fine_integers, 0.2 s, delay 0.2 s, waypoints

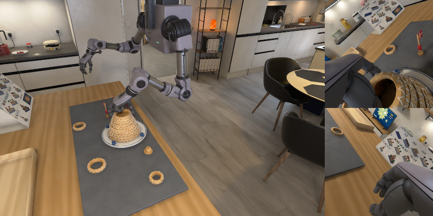R 470 -400 1035, 0 0 -100, 90 43 0, 22, tips 15 28 125, 22 65 125, 5 65 125, -11 41 66, -27 38 59. L 385 239 1012, 0 -3 -100, -94 35 -1, 96, tips 15 12 123, 25 -101 126, 5 -106 125, -11 -40 66, -27 -38 60. Base. Camera 581 1120 1583, -38 -76 -53, -90 44 1
47019,-40012,103501,-16814,-26533,29,2228,1470,2819,12472,2211,6547,12529,500,6548,12537,-1135,4053,6569,-2705,3764,5925,38506,23923,101167,17770,-25656,344,9600,1532,1200,12297,2546,-10098,12583,500,-10557,12518,-1132,-4015,6574,-2706,-3770,5955,0,0,0

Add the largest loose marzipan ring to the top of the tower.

47040,-39954,103460,-16626,-26650,-25,2163,1461,2823,12475,2175,6510,12527,500,6507,12535,-1155,4069,6511,-2735,3779,5911,39390,24741,103863,17797,-25683,327,9600,1526,1163,12320,2630,-10513,12417,500,-10492,12512,-1161,-3972,6464,-2733,-3764,5965,-57,15,3
